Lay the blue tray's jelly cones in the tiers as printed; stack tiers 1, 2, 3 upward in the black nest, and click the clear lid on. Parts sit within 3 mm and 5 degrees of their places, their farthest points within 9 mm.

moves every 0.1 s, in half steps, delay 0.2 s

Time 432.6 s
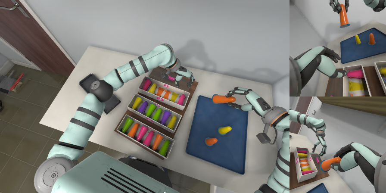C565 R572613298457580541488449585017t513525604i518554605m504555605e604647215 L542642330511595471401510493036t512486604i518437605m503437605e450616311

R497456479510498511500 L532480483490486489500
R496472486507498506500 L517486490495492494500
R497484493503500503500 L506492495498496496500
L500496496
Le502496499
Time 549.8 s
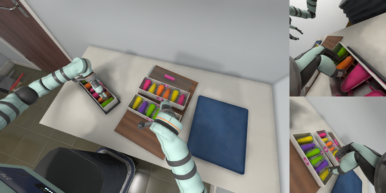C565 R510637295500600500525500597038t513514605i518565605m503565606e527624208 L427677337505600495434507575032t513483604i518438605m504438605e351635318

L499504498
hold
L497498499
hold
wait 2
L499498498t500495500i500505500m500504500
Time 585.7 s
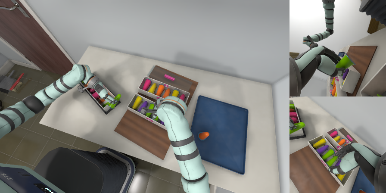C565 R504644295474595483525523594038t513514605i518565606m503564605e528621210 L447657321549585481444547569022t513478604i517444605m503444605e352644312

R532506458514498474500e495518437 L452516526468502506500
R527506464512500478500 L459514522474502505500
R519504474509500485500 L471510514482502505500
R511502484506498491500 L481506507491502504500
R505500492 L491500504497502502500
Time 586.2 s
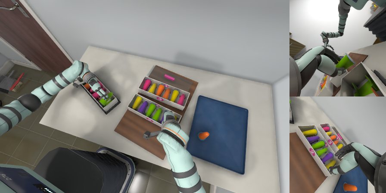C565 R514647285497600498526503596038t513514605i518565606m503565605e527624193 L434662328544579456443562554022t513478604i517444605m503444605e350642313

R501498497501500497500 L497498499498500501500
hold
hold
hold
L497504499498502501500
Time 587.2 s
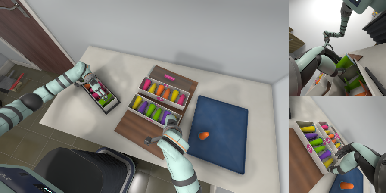C565 R516647283500600500525500597038t513514605i518565606m503565605e527624192 L433670328539577450442563552022t513478604i517444605m503444605e355643313

L499532498e528506492
L497520499e520504494
L497508499
hold
hold
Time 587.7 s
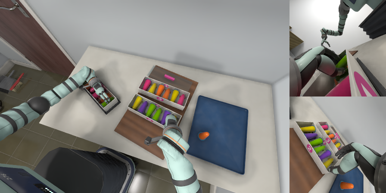C565 R516647283500600500525500597038t513514605i518565606m503565605e527624192 L433678329538577448443563552022t512478604i517444605m503444605e361645310

L499500498
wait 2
Lt498508500i500496500m500497500
Lt498509500i500497500m500497499
Lt498510500m500497499
Lt498508499i499497499m500497499
Lt499502500m500497501
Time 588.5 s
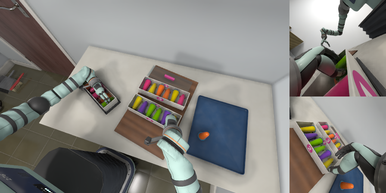C565 R516647283500600500525500597038t513514605i518565606m503565605e527624192 L433679329538577449443563552030t511484604i517441606m503442604e361645310

Lt500498500i500499500m500499501
hold
hold
Li501501500
Lt500499500
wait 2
L494490502
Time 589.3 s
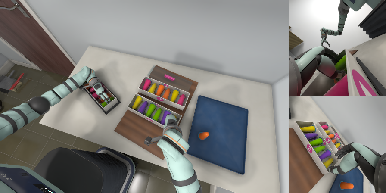C565 R516647283500600500525500597038t513514605i518565606m503565605e527624192 L433679329538577449442563552033t510486604i518440605m503439605e361645310

L491480508
L489462512
L487446513
L488436510
L490434506
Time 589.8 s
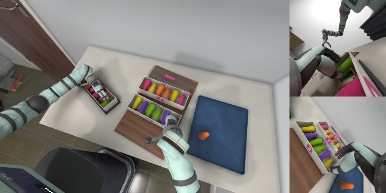C565 R516647283500600500525500597038t513514605i518565606m503565605e527624192 L431671331538577449442563552033t510486604i518440605m503440605e358643312

L495446503
L497462499
L499476498
L499488498
hold
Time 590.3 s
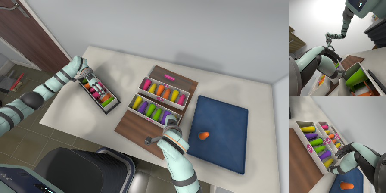C565 R516647283500600500525500597038t513514605i518565606m503565605e527624192 L430659332538577449442563552033t510485604i518440605m503440605e354640315

hold
L494496499504500502500t502498500i500498500m500498500
L494498502508500505500
L491498504514500510500
L489498505520500516500
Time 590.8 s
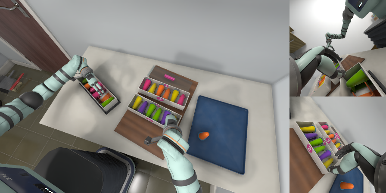C565 R516647283500600500525500597038t513514605i518565606m503565605e527624192 L430659333536579451441560554033t512484604i518439605m503438605e354640315

L485500507522500519500
L484500508526500522500
L482498509530500524500
L484500508530500524500
L485500510530502524500
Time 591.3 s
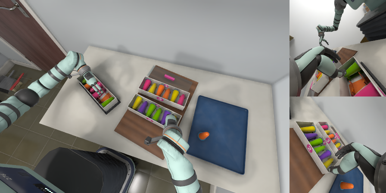C565 R516647283500600500525500597038t513514605i518565606m503565605e527624192 L426660336520594471432535565033t512484604i518438605m503438605e350636318

L483500511530502524500
L482502509530500524500
L484502508530500524500
L484502508528500522500
L484502508526500522500
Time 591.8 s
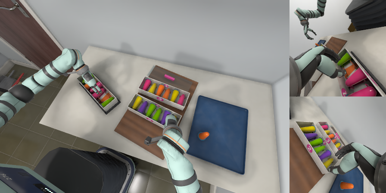C565 R516647283500600500525500597038t513514605i518565606m503565605e527624192 L421662340497600498429499570033t512484604i518438605m503438605e347631321

L485504507522500519500
L492508505519500514500
L494510502513500509500
L494508499505502504500
L497506499
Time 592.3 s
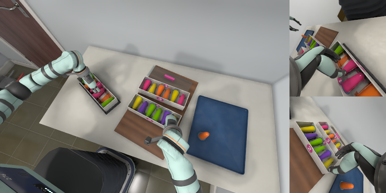C565 R516647283500600500525500597038t513514605i518565606m503565605e527624192 L417664342482597517431475567033t512484604i518438605m503438605e347628322

L497504499500500500500
hold
L499498498
L499498498
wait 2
L501500497
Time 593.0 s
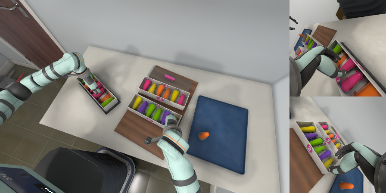C565 R516647283500600500525500597038t513514605i518565606m503565605e527624192 L417666342481597518431474568033t512484604i518438605m503438605e347629322

L502506496
L504514495
L504520495
L501526497
L499528498
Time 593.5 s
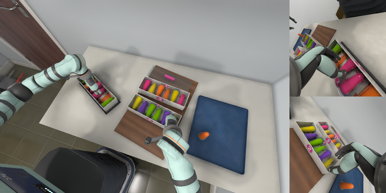C565 R516647283500600500525500597038t513514605i518565606m503565605e527624192 L418669342481597518431474568033t512484604i518438605m503438605e348631321

L497526499
L494522502
L492520503
L494516502
L497508499
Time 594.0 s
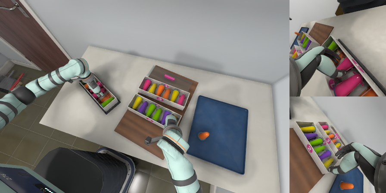C565 R516647283500600500525500597038t513514605i518565606m503565605e527624192 L418677342481597518431474568033t512484604i518438605m503438605e348634319

L498504501
Le507508496
hold
hold
hold
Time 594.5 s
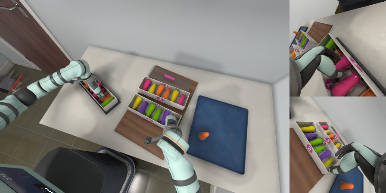C565 R516647283500600500525500597038t513514605i518565606m503565605e527624192 L418679342481597518431474568033t512484604i518438605m503438605e349636318

L496498498t501496500i500505500m500504500
hold
L497498499t500496500i500505500m500504500
Lt500499500i500504500m500504500
Lt500499500i500502500m500499500
Lt501494499i499504499m500501500
Lt501489498i499507498m500502499
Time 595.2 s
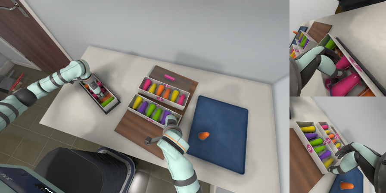C565 R516647283500600500525500597038t513514605i518565606m503565605e527624192 L417679342481597518431474568026t513481604i518442606m503442605e348636318

Lt501489498
Lt501488498i500509498m500503500
L499496498m500503500
L500492500
L500490500t501489497m500503499
L500488500
L500488500
L500490500
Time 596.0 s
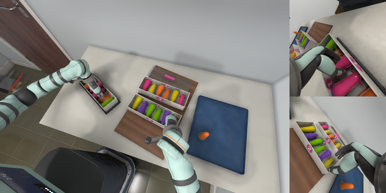C565 R516647283500600500525500597038t513514605i518565606m503565605e527624192 L418678343481597518431474568024t513479604i518443605m503443605e349635318

hold
hold
L497496499
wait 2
L499496498
hold
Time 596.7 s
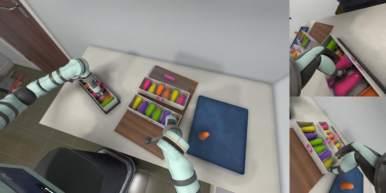C565 R516647283500600500525500597038t513514605i518565606m503565605e527624192 L418677343481597518431474568024t513479604i518443605m503443605e349635318

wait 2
L499494498
L499488498
R492494503499500503500 L497478499
R484492512497500507500 L497466499
R471486528491498513500 L499450498500502500500
R459480543489498519500 L502438496501502497500
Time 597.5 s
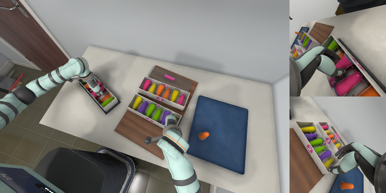C565 R515647284499600499525501597038t513514605i518565606m503565605e527624194 L418673343481597518431474568024t513479604i518443605m503443605e348633320

R447476555485498524500 L510436489502504492500
R439472561484498527500 L520438483505506485500
R435470565483498530500e485490602 L529446474508508478500
R435472566485498531500e477492601 L537454469507512474500
R435472566483496530500e472488597 L540462467508514471500
